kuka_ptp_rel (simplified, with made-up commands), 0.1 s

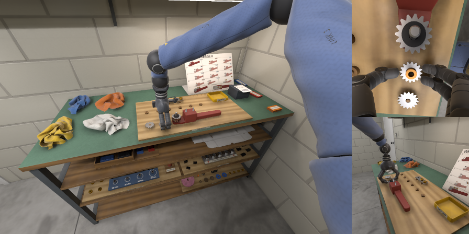R joints 122 16 -124 105 -59 23 -13, 738 -12 17, 1 0 -100, -99 -16 -1, 49, tips 0 -37 160, 15 35 161, -15 35 161. Torso joints 520. Camera 143 -14 510, 79 -9 -60, -12 -99 0

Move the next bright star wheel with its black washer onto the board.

PTP_REL {A1 0.33, A2 0.07, A3 0.19, A4 -0.01, A5 -0.24, A6 0.37, A7 -0.07}
GRIP(49.5)
